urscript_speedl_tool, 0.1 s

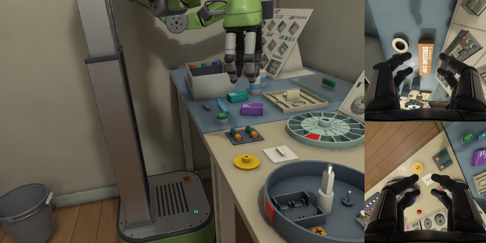R 115 150 542, 0 100 0, 41 0 91, 24, tips 18 -20 147, 18 20 147, -18 20 147, -18 -19 146. L 278 261 1217, 5 98 -20, 97 0 24, 55, tips 19 36 147, 18 -36 147, -18 -36 146, -18 36 147. Base. Camera 1147, -4 41 91, 99 11 0

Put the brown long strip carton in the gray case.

speedl(in_tool([0.000, 0.000, 0.000, 0.00, 0.00, 0.00]), a=5) # right
rq_move(205) # right
set_thumb([0.000, 0.000, 0.000]) # right
set_index([0.000, 0.000, 0.000]) # right
set_middle([0.000, 0.000, 0.000]) # right
set_ring([0.000, 0.000, 0.000]) # right
speedl(in_tool([0.023, 0.002, 0.110, 0.00, 0.00, 0.00]), a=5) # left
rq_move(143) # left
set_thumb([0.000, 0.000, 0.000]) # left
set_index([0.000, 0.000, 0.000]) # left
set_middle([0.000, 0.000, 0.000]) # left
set_ring([0.000, 0.000, 0.000]) # left
set_base([0.000, 0.000, 0.00])
